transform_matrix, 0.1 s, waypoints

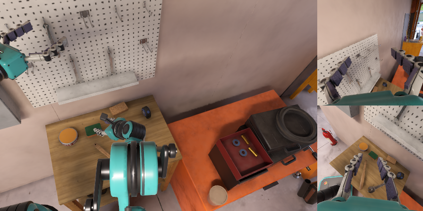R 474 197 405, 18 70 -70, 97 -25 0, 48. L 465 294 879, 99 -11 -7, -10 -99 6, 116. Camera 97 -146 1313, 54 15 -83, 38 -92 8
right matrix: 0.175 0.967 0.183 0.474 0.673 -0.253 0.695 0.197 0.719 0.001 -0.695 0.405; gripper: 0.048
left matrix: 0.077 -0.101 0.992 0.465 0.049 -0.993 -0.105 0.294 0.996 0.057 -0.071 0.879; gripper: 0.116

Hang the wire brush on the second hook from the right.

right matrix: 0.175 0.967 0.183 0.474 0.673 -0.253 0.695 0.197 0.719 0.001 -0.696 0.405
left matrix: 0.076 -0.102 0.992 0.466 0.049 -0.993 -0.106 0.293 0.996 0.056 -0.070 0.879
